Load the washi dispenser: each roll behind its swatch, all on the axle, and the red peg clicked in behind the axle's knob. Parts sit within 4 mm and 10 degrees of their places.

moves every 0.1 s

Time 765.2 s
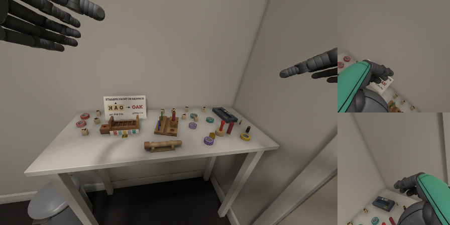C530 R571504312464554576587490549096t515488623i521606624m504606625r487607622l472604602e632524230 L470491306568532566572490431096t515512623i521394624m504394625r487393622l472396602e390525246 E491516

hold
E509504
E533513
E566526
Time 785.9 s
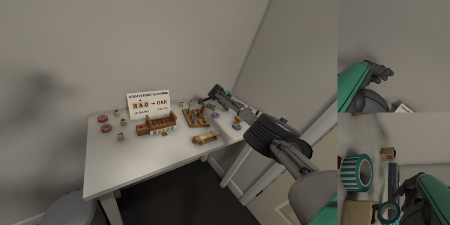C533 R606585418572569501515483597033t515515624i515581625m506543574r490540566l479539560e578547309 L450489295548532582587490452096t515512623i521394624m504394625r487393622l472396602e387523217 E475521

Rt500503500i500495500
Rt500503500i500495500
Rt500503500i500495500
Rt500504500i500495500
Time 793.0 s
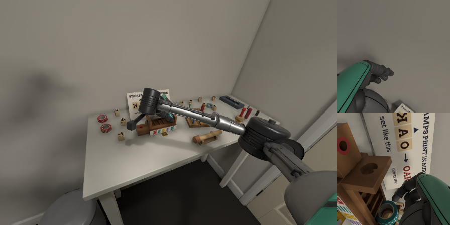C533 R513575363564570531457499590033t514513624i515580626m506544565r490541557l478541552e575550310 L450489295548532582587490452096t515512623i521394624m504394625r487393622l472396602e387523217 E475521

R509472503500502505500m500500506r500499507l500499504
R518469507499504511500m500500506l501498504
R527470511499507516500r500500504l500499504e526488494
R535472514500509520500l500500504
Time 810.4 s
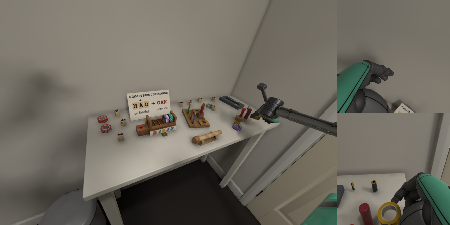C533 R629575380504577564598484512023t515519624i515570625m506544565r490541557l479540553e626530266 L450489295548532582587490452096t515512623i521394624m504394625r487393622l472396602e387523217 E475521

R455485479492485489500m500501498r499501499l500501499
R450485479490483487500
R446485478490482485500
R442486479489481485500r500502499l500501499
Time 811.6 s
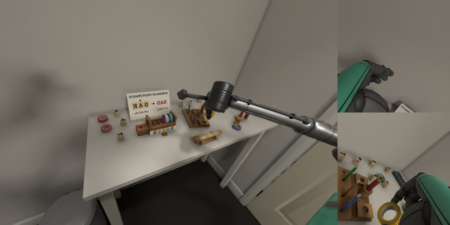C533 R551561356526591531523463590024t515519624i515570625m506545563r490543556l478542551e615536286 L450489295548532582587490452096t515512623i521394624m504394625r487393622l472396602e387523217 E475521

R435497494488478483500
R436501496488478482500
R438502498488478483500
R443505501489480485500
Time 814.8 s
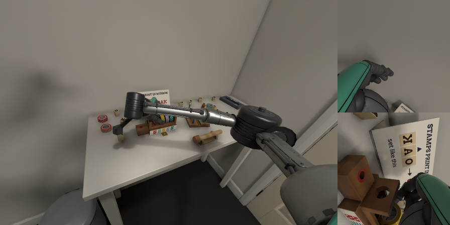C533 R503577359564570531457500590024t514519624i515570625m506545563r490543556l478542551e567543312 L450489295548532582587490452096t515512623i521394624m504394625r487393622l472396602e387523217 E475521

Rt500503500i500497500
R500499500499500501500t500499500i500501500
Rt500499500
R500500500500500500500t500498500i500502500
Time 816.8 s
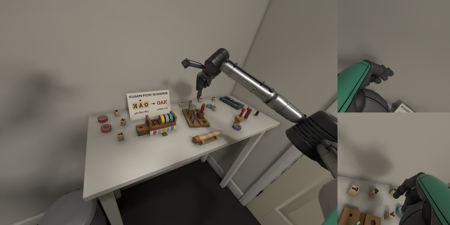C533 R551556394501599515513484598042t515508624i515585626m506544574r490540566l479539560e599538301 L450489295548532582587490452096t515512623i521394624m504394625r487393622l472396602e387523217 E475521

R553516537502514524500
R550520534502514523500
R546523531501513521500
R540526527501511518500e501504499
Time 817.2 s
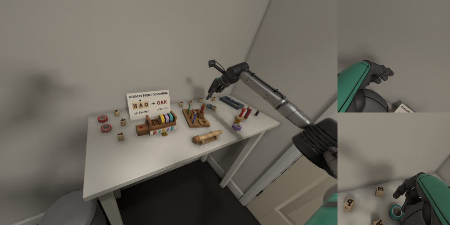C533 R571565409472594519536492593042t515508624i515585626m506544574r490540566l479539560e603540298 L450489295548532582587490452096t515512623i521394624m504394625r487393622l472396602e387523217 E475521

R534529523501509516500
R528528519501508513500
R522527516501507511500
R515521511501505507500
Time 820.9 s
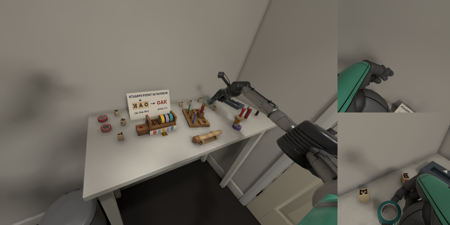C533 R580579419458588524547498588023t515520624i515571625m507544565r490540558l479541553e597545301 L450489295548532582587490452096t515512623i521394624m504394625r487393622l472396602e387523217 E475521

R471477500499493487500
R460476495499491483500t500512498m500501498r500501499l500501498
R452475489499489479500e491488506
R446476482499487476500
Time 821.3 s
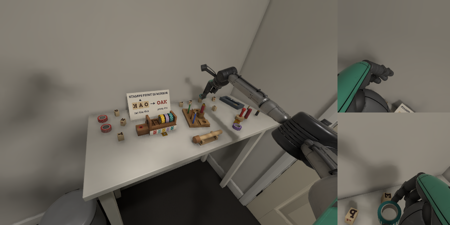C533 R563569416481596519531488594023t515520624i515571625m507545563r490541557l478542551e593541304 L450489295548532582587490452096t515512623i521394624m504394625r487393622l472396602e387523217 E475521

R443478476499486474500t501512498r499501499
R441483470499485473500
R442486466499485473500
R444490462499486474500e482493508
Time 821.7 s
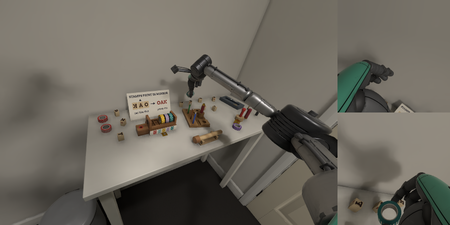C533 R542563404512598517507482598023t515520624i515571625m507545563r490542556l478542551e587539307 L450489295548532582587490452096t515512623i521394624m504394625r487393622l472396602e387523217 E475521

R446493459498486475500e479492509
R449497456498486476500e477494509
R450501454498487476500e476497508
R454503454499488477500e473497508
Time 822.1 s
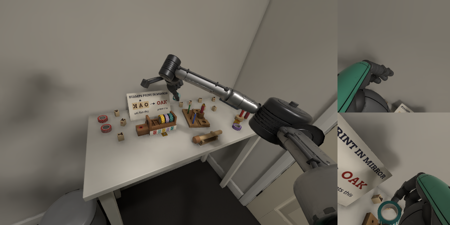C533 R520561386543588522481485597023t515520624i515571625m507545563r490542556l478542551e578536311 L450489295548532582587490452096t515512623i521394624m504394625r487393622l472396602e387523217 E475521

R458506454498489479500e472498507
R464507457498490482500e474499505
R470509460498492485500e476500504
R476509463499494488500
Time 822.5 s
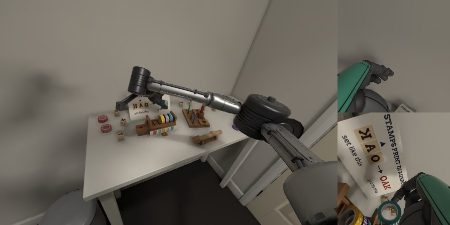C533 R504563366563572529463495593023t515520624i515571625m507545563r490542556l478542551e567535313 L450489295548532582587490452096t515512623i521394624m504394625r487393622l472396602e387523217 E475521

R480509467499495490500
R486507476499496492500
R491505485499497495500
R496503493
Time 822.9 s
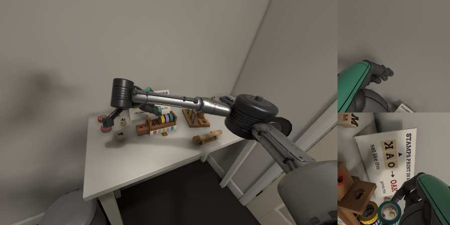C533 R499566357569565533457500590023t515520624i515571625m507545563r490542556l478542551e561536314 L450489295548532582587490452096t515512623i521394624m504394625r487393622l472396602e387523217 E475521

hold
hold
hold
R500507500
R500515500500501501500
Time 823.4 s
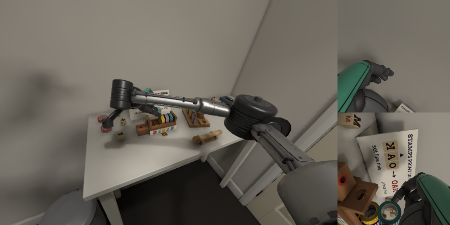C533 R499567356568565532457500590023t515520624i515571625m507545563r490542556l478542551e560537314 L450489295548532582587490452096t515512623i521394624m504394625r487393622l472396602e387523217 E475521

R501517500
R501513500
R500509500
R500506500
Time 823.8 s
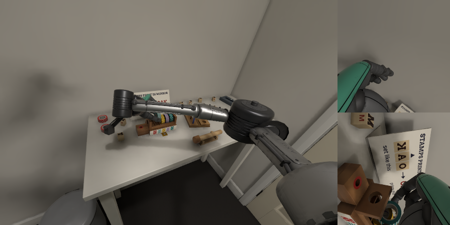C533 R499573356568566532458500591023t515520624i515571625m507545563r490542556l478542551e561540313 L450489295548532582587490452096t515512623i521394624m504394625r487393622l472396602e387523217 E475521

R500504500
R501504500
R502504500
R503504501
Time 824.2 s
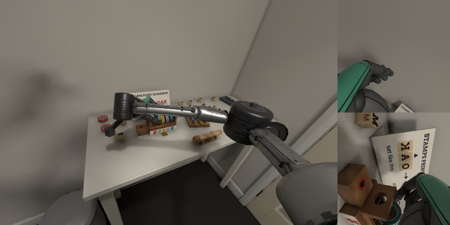C533 R499575357568566532458499591023t515520624i515571625m507545563r490542556l478542551e561541313 L450489295548532582587490452096t515512623i521394624m504394625r487393622l472396602e387523217 E475521

R502503500500500499500
R500502500
R499502499501500499500
R499503499
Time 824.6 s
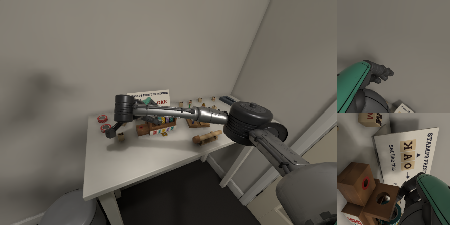C533 R499577357569565532458500591023t515520624i515571625m507545563r490542556l478542551e561542313 L450489295548532582587490452096t515512623i521394624m504394625r487393622l472396602e387523217 E475521

hold
hold
hold
R500499500
hold
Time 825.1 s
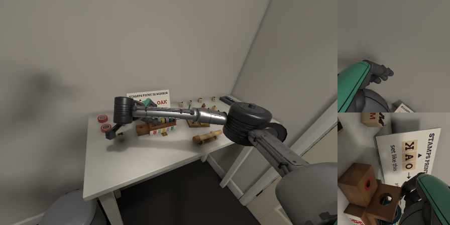C533 R499577357569565532458499591023t515520624i515571625m507545563r490542556l478542551e561542313 L450489295548532582587490452096t515512623i521394624m504394625r487393622l472396602e387523217 E475521

R500499500
hold
R500499500
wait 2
Rt501506499i501495499
R501499500499500501500t500499500i500499500
Ri500501500e502496500
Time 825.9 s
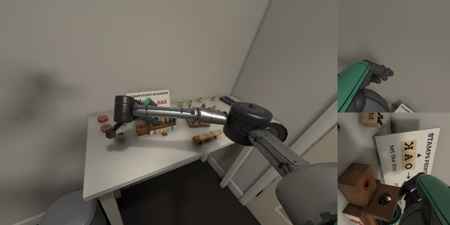C533 R499577357569565532458500591025t515519624i515572625m507545563r490542556l478542551e561542313 L450489295548532582587490452096t515512623i521394624m504394625r487393622l472396602e387523217 E475521

Rt500498500i500501500
Rt500498500i500502500
R500499499500500499500t500497500i500503500
R500495500t500492500i500509500m500499504r500500503l500499503
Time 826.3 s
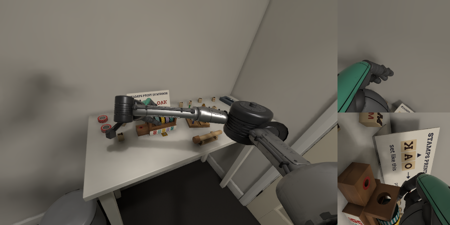C533 R499577357569565532458500591029t515516624i515575625m507545563r490542556l478542551e561541313 L450489295548532582587490452096t515512623i521394624m504394625r487393622l472396602e387523216 E475521

R499489500501500500500t500491500i500511500m500498507r500499503
R496481500501500503500m500498508r500498507l501498506
R491475501502501506500m500500506l501499503
R482475502503502512500m500501504
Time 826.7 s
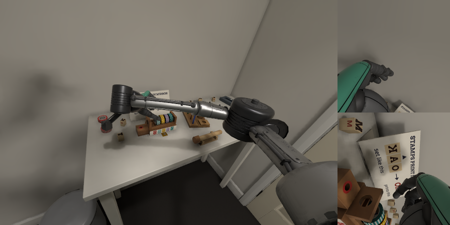C533 R496568357565569533459495591041t515508624i515585625m507543572r490540563l478540556e560539314 L450489295548532582587490452096t515512623i521394624m504394625r487393622l472396602e387523217 E475521

R474478503504503518500i500501500m500501503r500500502l500500502
R468481504504505523500r500500502
R464484505504506526500e483500500
R461488505503507529500r500500502l500500502
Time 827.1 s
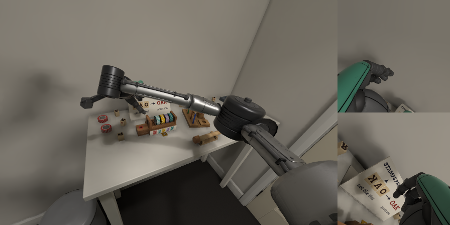C533 R481561359540586533472477593042t515507624i515585625m507544574r490540565l478540558e554538314 L450489295548532582587490452096t515512623i521394624m504394625r487393622l472396602e387523217 E475521

R460492505501508531500
R459497505500510532500l501500501
R459501506499512532500
R460508506497513532500e479514494
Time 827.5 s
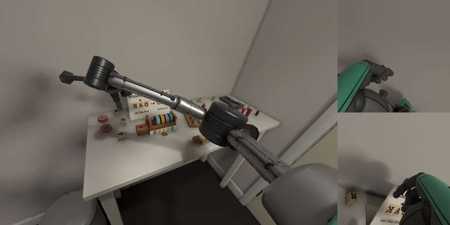C533 R461561362501596528500472596042t515507624i515585625m507544574r490540566l479540559e544543312 L450489295548532582587490452096t515512623i521394624m504394625r487393622l472396602e387523217 E475521

R462514505495514532500e480516493
R465520505494514530500l500499501e480519491
R468525505493514527500e481520490
R473528503493513523500e483518490
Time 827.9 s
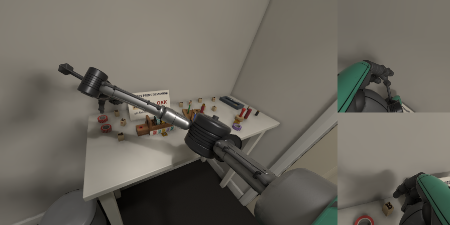C533 R446569364469592523527485595042t515508624i515585625m507544574r490540566l479539560e535550308 L450489295548532582587490452096t515512623i521394624m504394625r487393622l472396602e387523217 E475521

R478528502493511518500
R485521501495508512500
R492514500498505507500
R497506500499502504500
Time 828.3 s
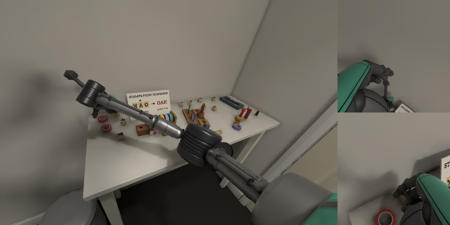C533 R438579364454586521541500591042t515507624i515585625m507544574r490540566l478539560e530556305 L450489295548532582587490452096t515512623i521394624m504394625r487393622l472396602e387523217 E475521

hold
R501500500
hold
hold
hold
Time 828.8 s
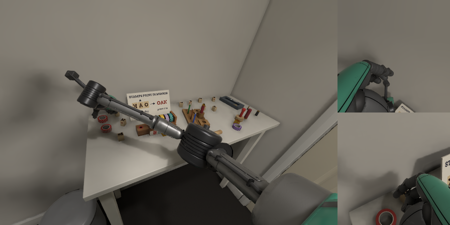C533 R438579364453586521541500591042t515508624i515585625m507544574r490540566l478539560e530556305 L450489295548532582587490452096t515512623i521394624m504394625r487393622l472396602e387523217 E475521

R500504500t500505500i500495500
R499508500
R498512500
R498513500i500497500l500500499
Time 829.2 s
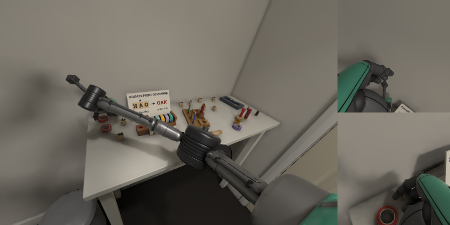C533 R438583364453586521541500591035t515512624i515581625m507544574r490540566l478539560e530557304 L450489295548532582587490452096t515512623i521394624m504394625r487393622l472396602e387523217 E475521

R499512501t500507500i500493500m500500498r500500498l501501498
R499509501t500499500i500499500m499500500r501500500l501500500
R499507500t501500500i500502500m500500501r500500501
R499505500t500498500i500504500r500500501l500500501
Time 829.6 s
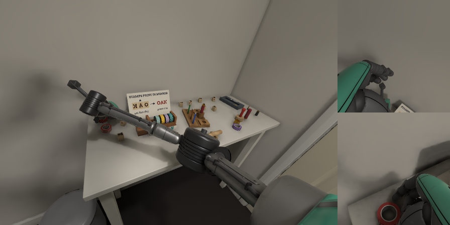C533 R437587365453586521541500591033t515513624i515579625m506544574r490540566l479539560e530559303 L450489295548532582587490452096t515512623i521394624m504394625r487393622l472396602e387523217 E475521

R500503500i500502500
hold
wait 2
Rt500505500i500495500
hold
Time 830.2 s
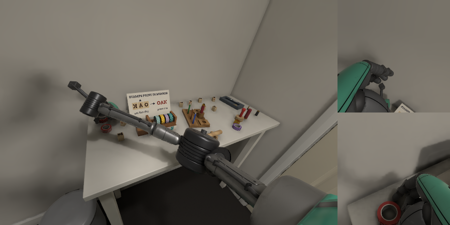C533 R437588365453586521541500591031t515515624i515578625m507544575r490540566l479539560e530559303 L450489295548532582587490452096t515512623i521394624m504394625r487393622l472396602e387523217 E475521

Rt500505500i500495500
Rt500504500i500495500
Rt500504500i500495500
Rt500504500i500495500
Rt500501500i500498500
Rt501506499i501494499m500500498r500500499l500500499
Rt501510498i501490498m500500497r500500497l501500497
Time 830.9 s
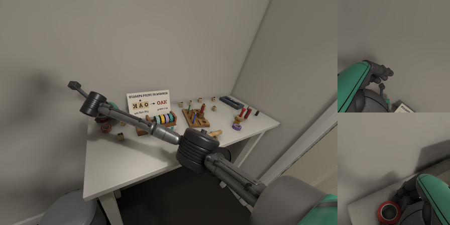C533 R437588365453586521541500591024t515520624i515573626m507544574r490540566l479539559e530559303 L450489295548532582587490452096t515512623i521394624m504394625r487393622l472396602e387523217 E475521

Rt501511498i501489498
R500498499t501512498i501488498m500500497r500500497
R500495499m500500497r500500497l501500497
R500491500m500500497
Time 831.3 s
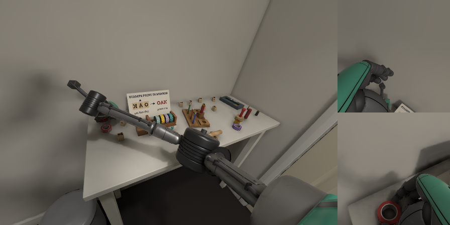C533 R437587365453586521541500591023t515520624i515572626m507544570r490540562l479539556e530559303 L450489295548532582587490452096t515512623i521394624m504394625r487393622l472396602e387523217 E475521

R501486500500500499500m500500497r500500497
R503481499501498497500m500500497r500500497l500500498
R508477499502496493500e505486507
R515474498504493487500t500512498m500500497r500501497l500501498
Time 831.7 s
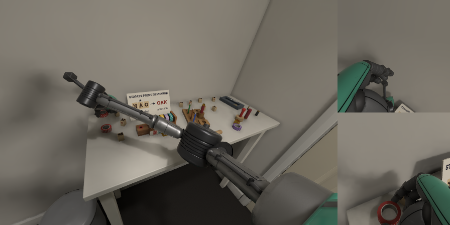C533 R439580364457588521538497592023t515520624i515572626m507544567r490540559l479539553e530555305 L450489295548532582587490452096t515512623i521394624m504394625r487393622l472396602e387523217 E475521

R522472497505490480500
R528473496505487475500m500500497l500501499
R533475495504485471500
R537480494504485469500t501512498m500501498r499501499l500501499
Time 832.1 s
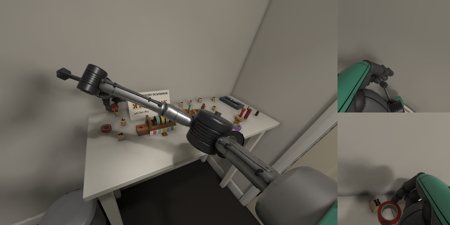C533 R454567362491597523512478597022t514520624i515572626m507544563r490541557l479540552e536548309 L450489295548532582587490452096t515512623i521394624m504394625r487393622l472396602e387523217 E475521

R539483493503485468500e520480509
R540488491502486467500e520480508
R542492491501487466500i501488497r500502499
R542497490499487466500
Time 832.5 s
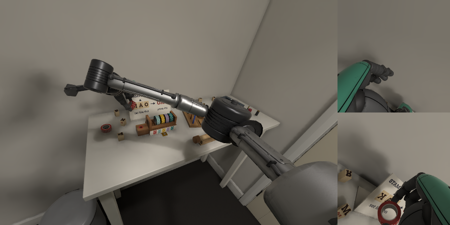C533 R474562359533590528480477595023t514520624i515572625m507545563r490542556l478541551e545540313 L450489295548532582587490452096t515512623i521394624m504394625r487393622l472396602e387523217 E475521

R541501489497488467500
R538505490497490470500
R533509491497492474500
R526510492497494480500
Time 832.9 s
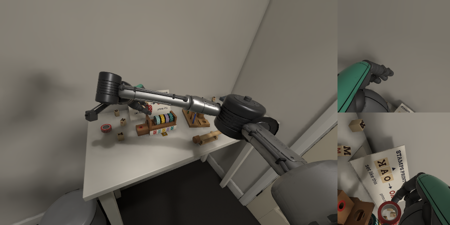C533 R489564355560573532461492592023t514520624i515572625m507545563r490543556l478541551e553537314 L450489295548532582587490452096t515512623i521394624m504394625r487393622l472396602e387523217 E475521

R517508494497496487500
R509505497498498493500
hold
R500500500500500499500
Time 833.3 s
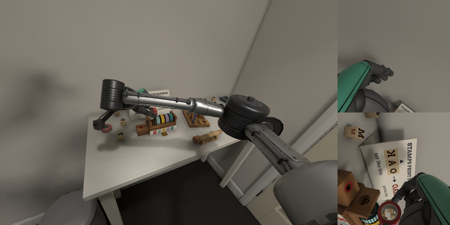C533 R494566354568565532457500590023t514520624i515572625m507545563r490543556l478541551e556537314 L450489295548532582587490452096t515512623i521394624m504394625r487393622l472396602e387523217 E475521

hold
hold
R500507500500500501500e501500500
R501515500
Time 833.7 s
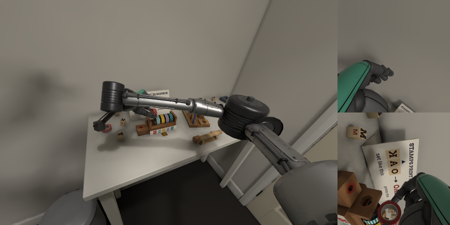C533 R494567354568565532457500590023t514520624i515572625m507545563r490543556l478541551e556537314 L450489295548532582587490452096t515512623i521394624m504394625r487393622l472396602e387523217 E475521

R501516500500500501500
R500513499
R500509499
R500507500
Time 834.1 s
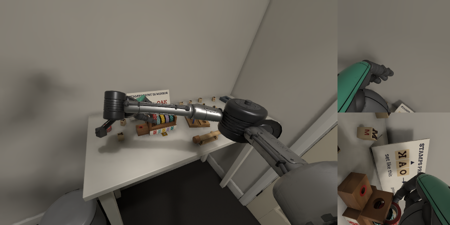C533 R494573353568566532457500590023t514520624i515572625m507545563r490543556l478541551e556540314 L450489295548532582587490452096t515512623i521394624m504394625r487393622l472396602e387523217 E475521

R500505500
R500504500
R501504500
R502504501
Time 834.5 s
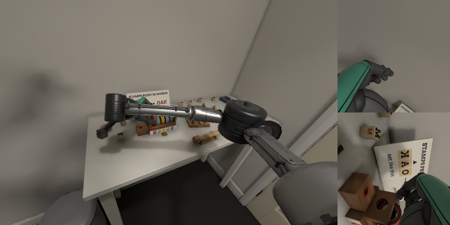C533 R494575354568566532457499590023t514520624i514572625m507545563r490543556l478541551e557541313 L450489295548532582587490452096t515512623i521394624m504394625r487393622l472396602e387523217 E475521

R501504500500500499500
R500504499501500498500
R499504499
R499505499
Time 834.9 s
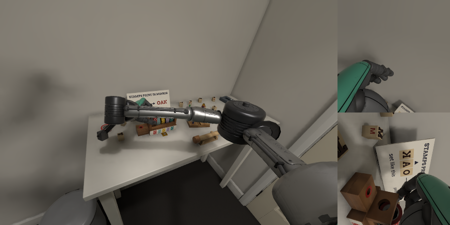C533 R494576354569565533457499590023t512521624i514572625m507545563r490543556l478541551e556541314 L450489295548532582587490452096t515512623i521394624m504394625r487393622l472396602e387523217 E475521

Rt504512498l500501500
hold
hold
hold
